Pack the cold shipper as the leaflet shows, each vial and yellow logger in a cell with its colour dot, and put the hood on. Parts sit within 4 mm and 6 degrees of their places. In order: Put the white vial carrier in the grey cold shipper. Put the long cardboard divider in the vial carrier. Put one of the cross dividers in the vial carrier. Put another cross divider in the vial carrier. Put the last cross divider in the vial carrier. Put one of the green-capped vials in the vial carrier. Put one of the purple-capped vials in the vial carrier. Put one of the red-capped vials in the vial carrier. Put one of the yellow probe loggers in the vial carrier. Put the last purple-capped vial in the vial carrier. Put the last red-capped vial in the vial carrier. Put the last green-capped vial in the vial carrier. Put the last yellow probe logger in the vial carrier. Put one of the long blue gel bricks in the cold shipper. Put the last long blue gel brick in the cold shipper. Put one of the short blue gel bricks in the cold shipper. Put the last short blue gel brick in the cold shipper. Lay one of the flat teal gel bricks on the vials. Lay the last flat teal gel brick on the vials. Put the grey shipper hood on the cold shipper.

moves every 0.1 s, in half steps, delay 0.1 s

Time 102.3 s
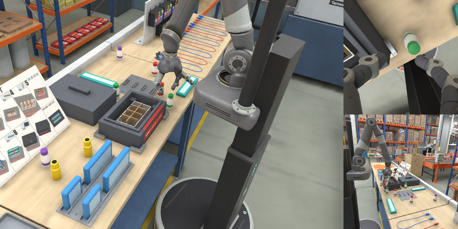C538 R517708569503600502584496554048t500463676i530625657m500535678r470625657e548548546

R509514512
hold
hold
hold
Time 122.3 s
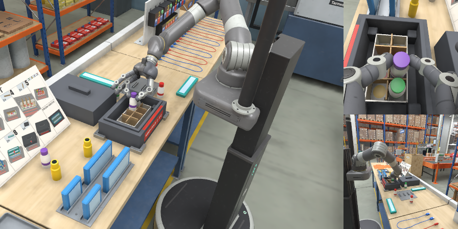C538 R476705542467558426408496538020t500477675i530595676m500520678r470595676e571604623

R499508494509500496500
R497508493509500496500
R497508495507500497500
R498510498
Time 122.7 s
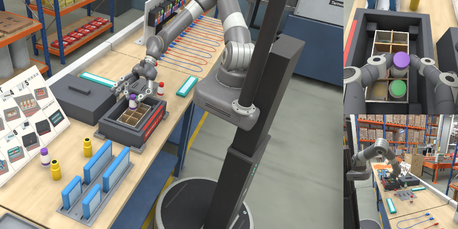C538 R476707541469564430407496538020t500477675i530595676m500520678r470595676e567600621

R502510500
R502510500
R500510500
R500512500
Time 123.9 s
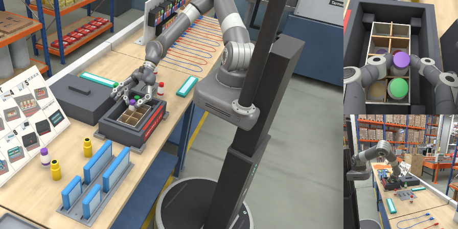C538 R476714541469565430407496538020t500477675i530595676m500520678r470595676e564604622

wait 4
Rt500506498m500490497
R500502500t500502499m500497499
Rt500499500m500501500
Rt500498500m500502500
R500500500t500497500m500503500
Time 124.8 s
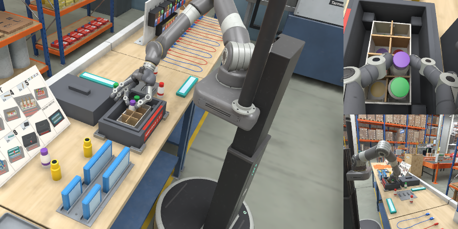C538 R476715541469565430407496538022t500476675i530595676m500522678r470595676e564605622

R500494500t500496500m500504500
R500476498t500487500i500514493m500512500r500514492
R503458503502500500500t500489500i500520489r500517491
R516448528514494501500i500522486r500517490
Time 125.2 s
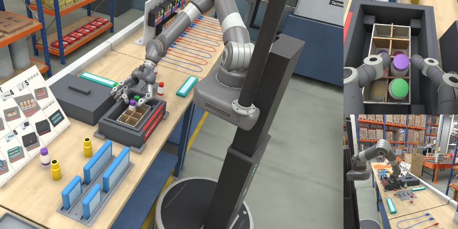C538 R476711541469565431407496538036t500469675i530601673m500529678r470601673e565603621

R532450557528488502500t500497500i500516489r500515490
R547470581540480503500i500512491r500513490
R558492597549474501500i500507494r500511492
R562504607551470499500i500503497
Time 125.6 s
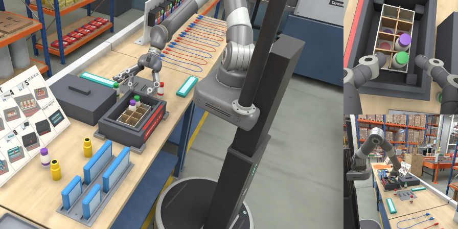C538 R486703558475582449404485522047t500464675i530623658m500534678r470621660e573577607

R561508608552468498500r500503497
R561508608551468493500i500503497
R562510607550468489500i500503497e482444434
R555514599546468488500
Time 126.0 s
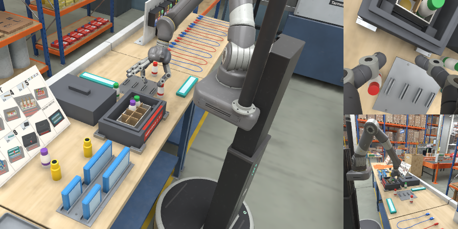C538 R498705580486596474401484496047t500464675i530620661m500534678r470624657e573566596

R546518584540472489500
R534520559528480492500i500503497
R521522536518488494500
R509514516509494496500i500503497
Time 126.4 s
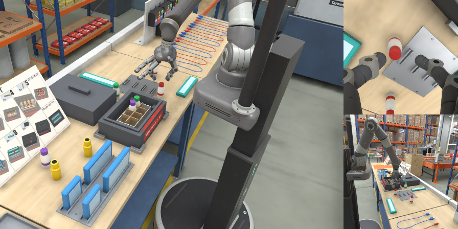C538 R507709596494600496403493475047t500464675i530619662m500534678r470624657e568560587

Ri500506494
R500500500
hold
R502502500t500503500m500496500
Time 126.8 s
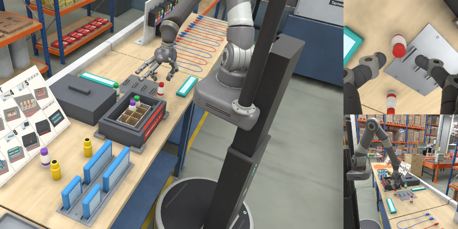C538 R508710597496600499404495474047t500464675i530619662m500534678r470624657e566560587

R502512500t500511500m500488500
R500522500
R498530500t500511500m500489500
R500534500t500501500i500505495m500497499r500500501
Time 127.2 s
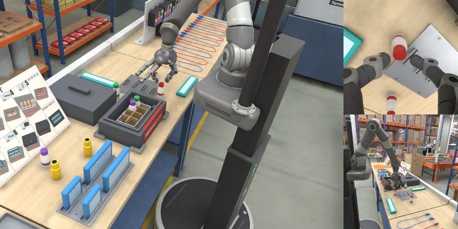C538 R508715597496600499404496474026t500473675i530619662m500523678r470624657e563562589

R500528498t500504499i500503497m500492498r500497503
R500518498t500499500i500506495m500499500r500500501
R500510500t500504500i500505496m500494499r500498502
Rt500507498i500501499m500490497r500493506
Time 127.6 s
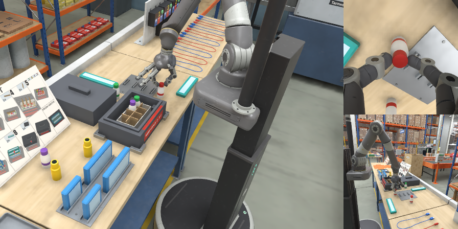C538 R508719597496600499404495474023t500474675i530620662m500521677r470623658e560564591

Rt500509497i500494505m500486495
Ri500491507r500492506
R502496500t500509498i500492506r500492506
R500478500i500493505r500492506
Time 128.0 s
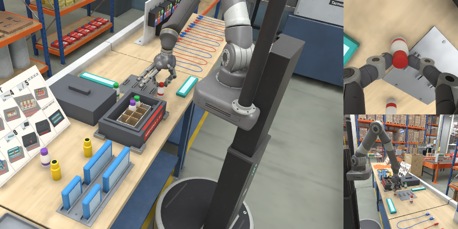C538 R508719597496600499404495474020t500476675i530614666m500519677r470614665e559564591

R498456498i500492505r500492505
R498428491i500492505r500492505
R494408480
R485402458500498498500i500494504r500493504
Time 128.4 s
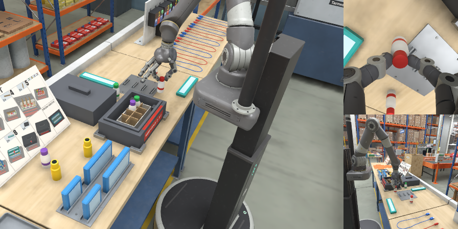C538 R508707596495600499404495474020t500476676i530606671m500519677r470606671e565559585

R474408435500496498500
R463432410498494500500e508468430
R459460394498492500500i500499500r500497501e493480449
R457486385498492500500i500501499
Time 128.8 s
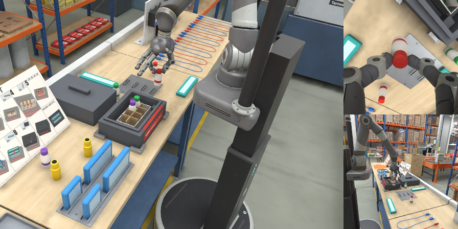C538 R502690580496600500405496470020t500476676i530602674m500519677r470600674e570549568

R455502383498494500500i500501499r500497501
R455510381498494500500i500498501r500496501
R457512385498492500500
R460516396498492502500
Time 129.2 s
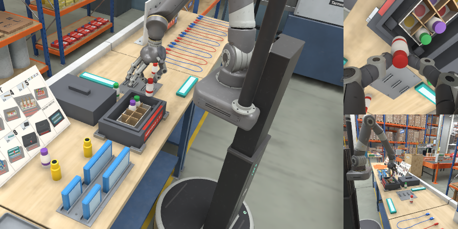C538 R492691554497600500406497465020t500476676i530601674m500519677r470596676e562548562

R467518412498494502500
R477522439
R488522464498498502500
R495514487
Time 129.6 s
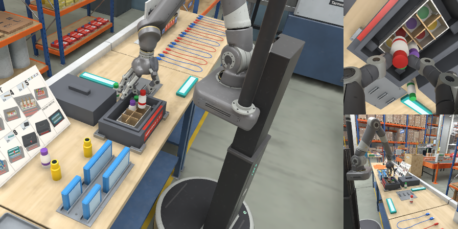C538 R486695537497600499408497462020t500476676i530600675m500519677r470594676e550551561

R498504498
hold
hold
hold
R500504502
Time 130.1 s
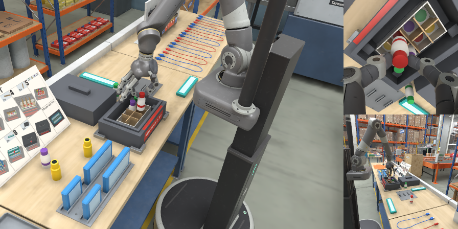C538 R485696536496600498408496462020t500476676i530600675m500519677r470594676e548552561

R502508502
R500510500502500498500
R500512500
R500512500
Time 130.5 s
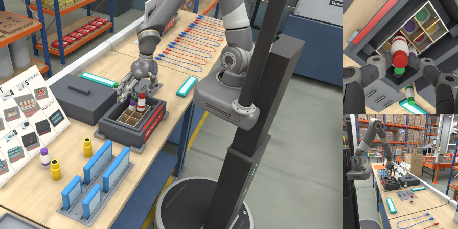C538 R485698536497600499408497462020t500476676i530600675m500519677r470594676e546553562

R500510500
R502510502
R500510500
R500510500
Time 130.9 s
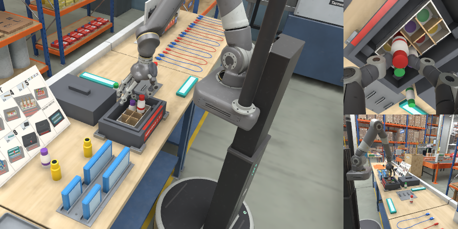C538 R485700537497600499408497462020t500476676i530600675m500519677r470594676e544554562

R500510500
R500510500e491508510
R500510500e491508510
R500510502e490506506
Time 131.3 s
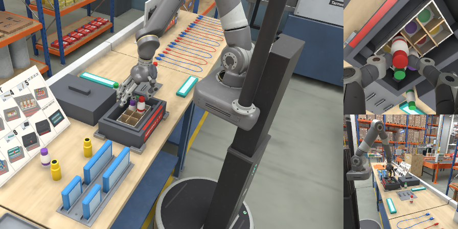C538 R485703536497600499408497462020t500476676i530600675m500519677r470594676e542555563

R500510500e491504502
R500512500e492506500
R500512500e492506500
R500510500e491504502
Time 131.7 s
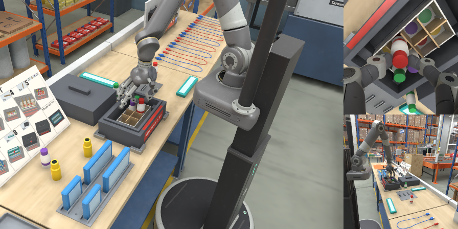C538 R485705537497600499408497461020t500476676i530600675m500519677r470594676e540557564

R500510500e489504502
R500510500e490504500
R500510500e492504500
R500510500e492506500
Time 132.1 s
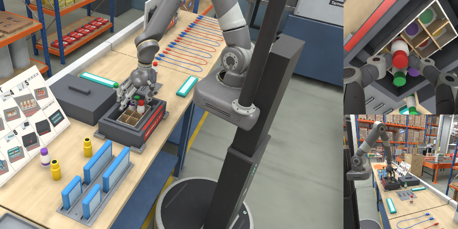C538 R485708537497600499408497461020t500476676i530600675m500519677r470594676e537558564

R500510500e492506500
R500510500e490504500
R500510500e490504500
R500508500e494504501
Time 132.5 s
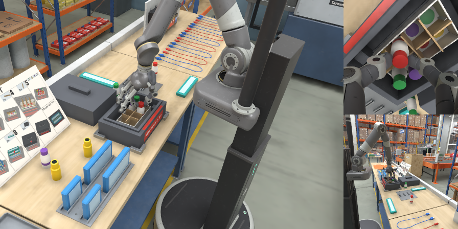C538 R485711536497600499408497461020t500476676i530600675m500519677r470594676e535560565

Re498502500
hold
hold
R500500500t500506498i500499500m500491497
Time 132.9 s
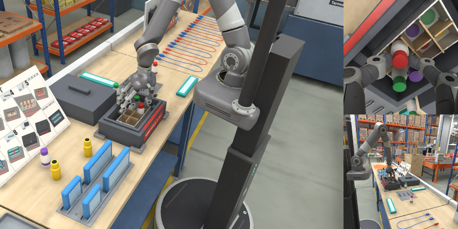C538 R485711537497600499408497462020t500476676i530600675m500519677r470594676e534560565

R500502500t500502499m500497499
R500500500t500499500i500501500m500501500
Rt500497500i500501500m500502500
R500498500t500496500m500503500
R500494500t500495500i500501499m500505500r500502499
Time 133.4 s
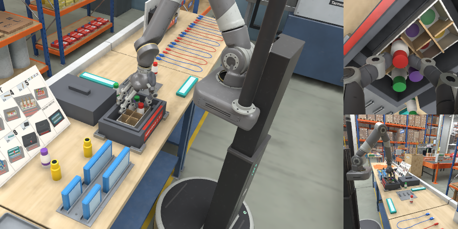C538 R485711537497600499408497462023t500474676i530600674m500521678r470594676e534560564

R500478500t500489500i500512492m500512500r500514493
R499464494t500491500i500518488r500517491
R490460465500498500500i500519487m500508500r500521488
R479466432498496500500i500514490r500515490
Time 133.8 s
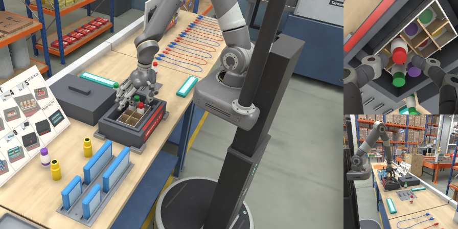C538 R485706535497600499408497461044t500465676i530612667m500532678r470608669e539557563

R467482404498496500500i500508493r500513490
R460498390500494500500i500505496m500501500
R452506388500494500500
R445508393500494500500
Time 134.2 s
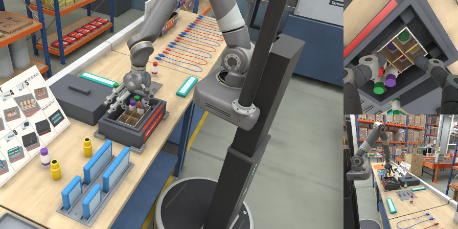C538 R478702517497600499409497458047t500463676i530623659m500534678r470622659e532558556

R435508399r500501499e428544463
R426508403498496502500r500501499
R419506407498496502500
R418504411500496502500
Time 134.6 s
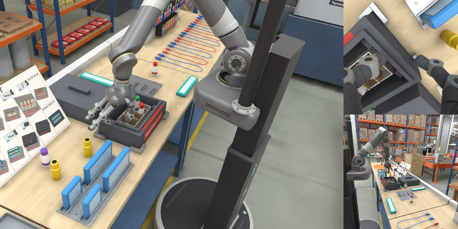C538 R462705491498600499411497455048t500463676i530624657m500534678r470624657e512571545

R415504415500496502500
R410504418
R409506422500498502500
R409504422499496504500
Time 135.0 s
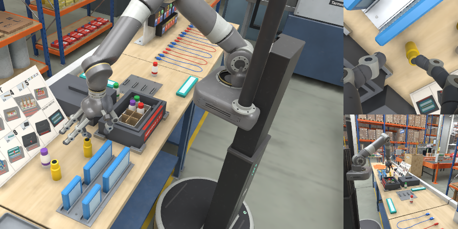C538 R445705474498600499412498453048t500463676i530624657m500534678r470624657e503581535

R411504424499496504500e460574440
R414504427
R421508433500498502500
R430510439499496504500
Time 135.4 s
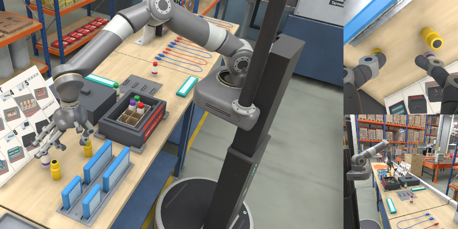C538 R426707457498600499413497451048t500463676i530624657m500534678r470624657e494598520

R448516457
R467520476
R481514492
hold
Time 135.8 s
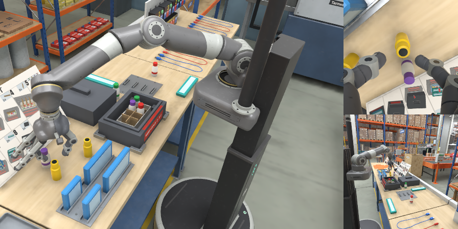C538 R414710447497600499413497450048t500463676i530624657m500534678r470624657e491613507

hold
hold
R500510500t500502500m500498500
R500522500t500511500m500490500
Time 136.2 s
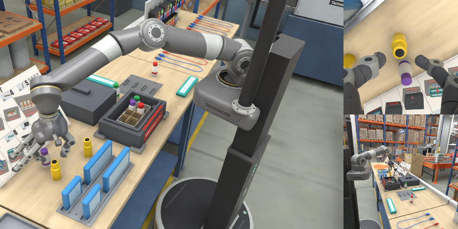C538 R413711447496600498414496450048t500463676i530624657m500534678r470624657e491614506

R502532502t500512500m500489500
R502534502t500511500m500489500
R500528502t500503499m500496499r500499501
R500518500t500502500m500498500r500501500
